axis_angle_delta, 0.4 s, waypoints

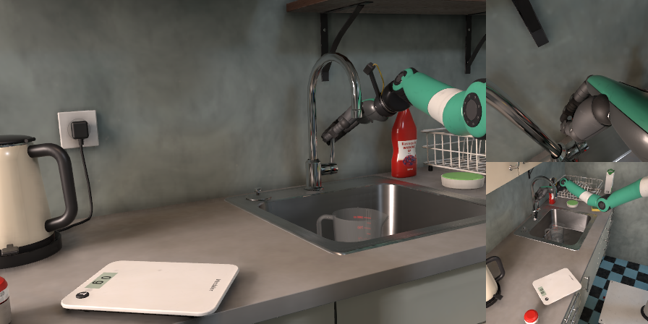R 936 -148 1051, 44 67 -60, 82 -57 -5, 0, tips 22 48 153, 30 63 153, 6 73 153. Camera -212 644 1213, 90 -41 -16, -42 -90 -5

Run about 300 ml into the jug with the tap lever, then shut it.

position: -0.5 -0.4 0.1; rotation: 0.08 -1.00 -0.03 1.4; gripper: 2.2; thumb: 0.0 -1.2 0.1; index: 0.0 1.5 0.2; middle: 0.0 0.5 0.2
